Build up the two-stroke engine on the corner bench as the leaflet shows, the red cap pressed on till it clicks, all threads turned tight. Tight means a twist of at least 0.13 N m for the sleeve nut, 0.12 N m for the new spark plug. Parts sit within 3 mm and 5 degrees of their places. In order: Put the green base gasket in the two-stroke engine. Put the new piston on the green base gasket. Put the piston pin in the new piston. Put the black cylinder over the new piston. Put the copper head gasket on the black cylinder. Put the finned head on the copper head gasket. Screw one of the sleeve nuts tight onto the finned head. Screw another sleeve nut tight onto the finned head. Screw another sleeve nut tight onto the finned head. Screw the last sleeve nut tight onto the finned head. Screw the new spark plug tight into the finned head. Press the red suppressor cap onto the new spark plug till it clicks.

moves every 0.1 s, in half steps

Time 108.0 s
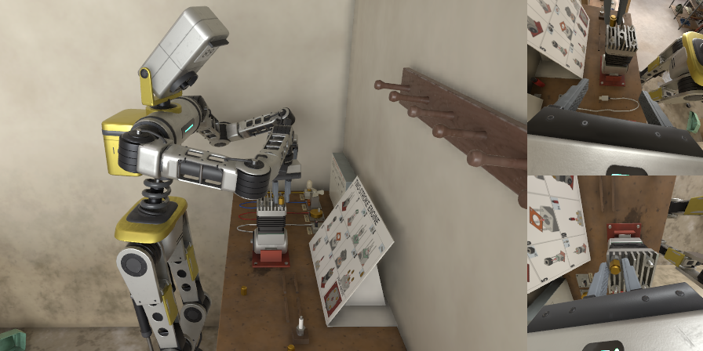C522 R512650568500600500403501476025e491601499 L513642624487564424401500516090e454630683

R499500499500448500500
R499500499499406501500
R499500499499386501500
R499500501501382501500
R500500500500382500500
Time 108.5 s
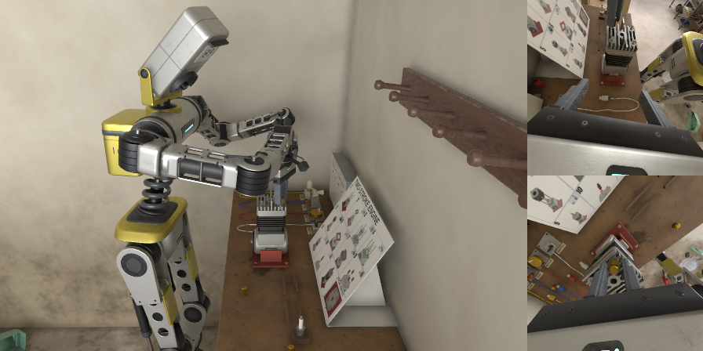C522 R512650568500600500461500408025e491599499 L513642624487564424401500516090e454630683

R501500499500382500500
R500500500500382500500
R500500500500382500500
R500500500500382500500
R500500500500382500500
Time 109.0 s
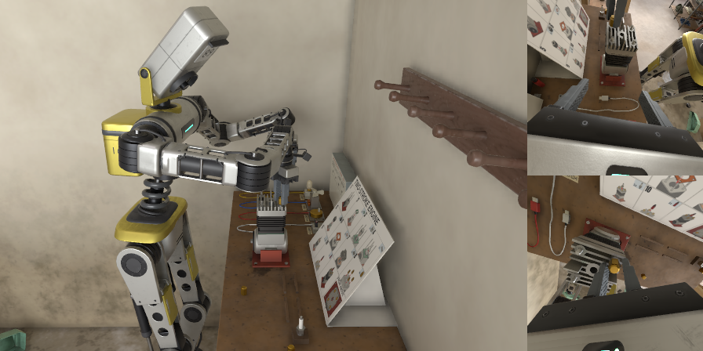C522 R512650568500600500566500425025e491596499 L513642624487564424401500516090e454630683

R500500500500382500500
R500500500500382500500
R500500500500382500500
R500500500500382500500
R500500500499382501500
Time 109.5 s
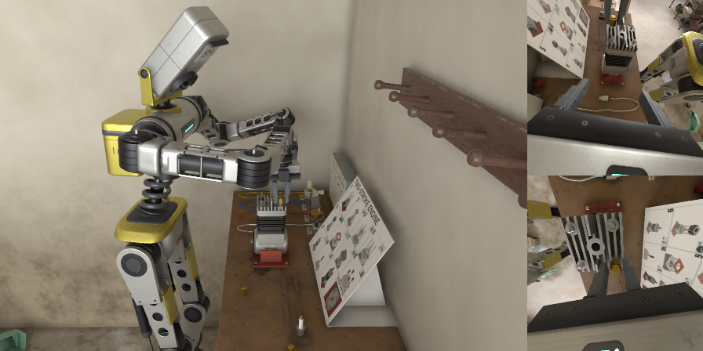C522 R512650568500600500596500527025e491594499 L513642624487564424401500516090e454630683

R500500500499382501500
R500500500500382500500
R500500500500390500500
R500500500500418500500
R500500500501450501500
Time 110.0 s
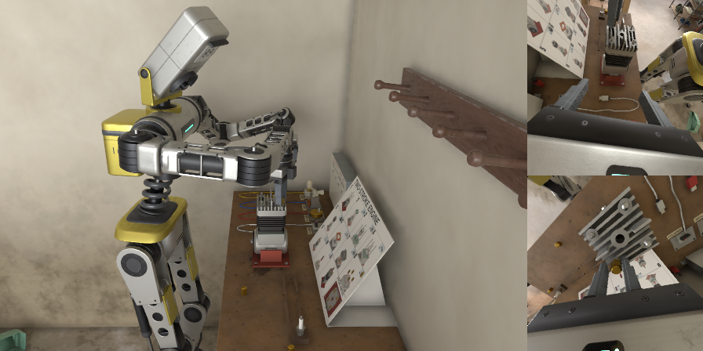C522 R512650568501600500536500593025e492593499 L513642624487564424401500516090e454630683

R500500500500478500500
R500500500500494500475
hold
hold
hold
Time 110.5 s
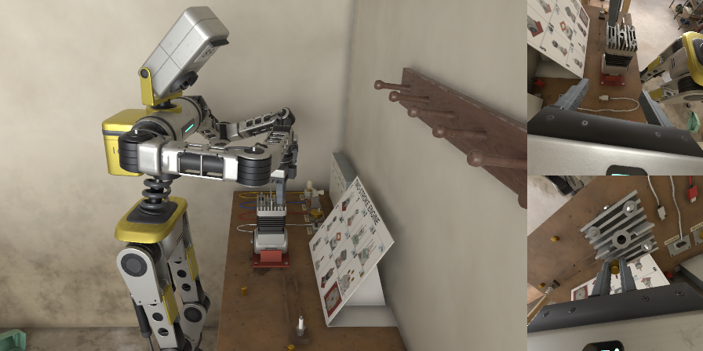C522 R512650568501600501530499595016e492593499 L513642624487564424401500516090e454630683

R499500496499512501500
R499500496499552501500
R499500496499592501500
R499500496499608501500
R499500496500612500500
